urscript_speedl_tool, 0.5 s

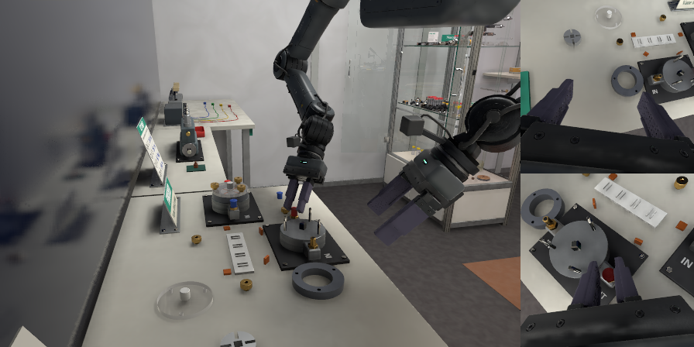R 80 383 866, -32 76 -57, -87 0 49, 23. L 190 269 554, -66 74 11, 16 0 99, 94. Base. Camera 1299, 0 33 95, 100 1 0

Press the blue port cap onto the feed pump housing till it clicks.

speedl(in_tool([0.012, 0.011, -0.040, -0.03, 0.00, 0.04]), a=5) # right
rq_move(157) # right
speedl(in_tool([0.000, 0.000, 0.000, 0.00, 0.00, 0.00]), a=5) # left
rq_move(0) # left
set_base([0.000, 0.000, 0.000])
